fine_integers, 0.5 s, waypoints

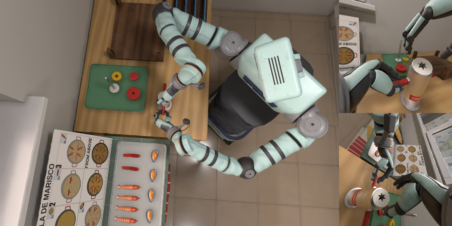R 489 -255 181, 7 -37 -93, 99 16 1, 60, tips 12 3 104, 20 76 105, 5 75 105. L 531 -221 101, -54 -57 -62, -70 71 -4, 9, tips 12 -27 104, 17 -48 105, 3 -49 105. Base. Camera 648 -43 1067, -14 -16 -98, -75 66 0
48875,-25477,18110,18273,21538,-3470,5983,1236,314,10400,1974,7585,10512,537,7530,10504,53112,-22132,10053,8473,-21105,4597,880,1238,-2717,10374,1721,-4823,10481,299,-4892,10510,0,0,0

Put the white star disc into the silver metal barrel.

48509,-24895,17563,18297,21519,-3528,6003,1241,306,10400,1970,7603,10511,532,7537,10513,53118,-22123,10026,8472,-21114,4595,0,1197,-3620,10087,1688,-4306,10291,347,-4485,10306,-1,-5,1
